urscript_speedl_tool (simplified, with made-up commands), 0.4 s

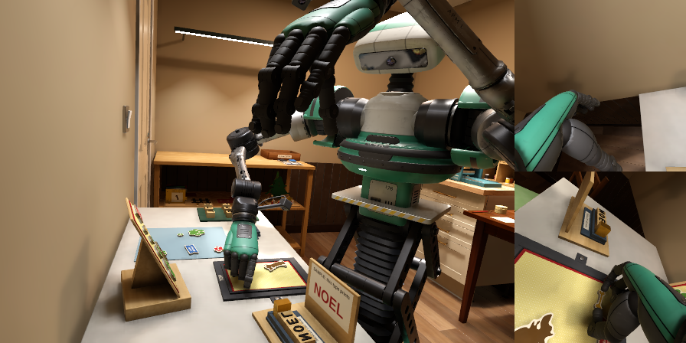R 4 377 661, 0 100 0, 3 0 -100, 18, tips 16 24 107, 17 69 108, 6 44 64, -10 43 57, -22 42 52. L 46 3 333, 0 100 1, 72 0 70, 96, tips 15 12 123, 21 -106 124, 4 -106 125, -13 -107 122, -28 -104 102. Base. Camera 382, 1 17 99, 100 -8 0

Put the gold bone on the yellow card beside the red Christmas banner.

right: speedl(in_tool([0.000, 0.000, 0.000, 0.00, 0.00, 0.00]), a=5)
right: rq_move(190)
right: set_thumb([-0.002, -0.014, 0.000])
right: set_index([-0.002, 0.014, 0.000])
right: set_middle([0.000, -0.001, 0.004])
right: set_ring([0.000, -0.001, 0.002])
right: set_little([-0.001, -0.002, 0.003])
left: speedl(in_tool([0.000, 0.000, 0.000, 0.00, 0.00, 0.00]), a=5)
left: rq_move(0)
left: set_thumb([0.000, 0.000, 0.000])
left: set_index([0.000, 0.000, 0.000])
left: set_middle([0.000, 0.000, 0.000])
left: set_ring([0.000, 0.000, 0.000])
left: set_little([0.000, 0.000, 0.000])
set_base([0.000, 0.000, 0.000])
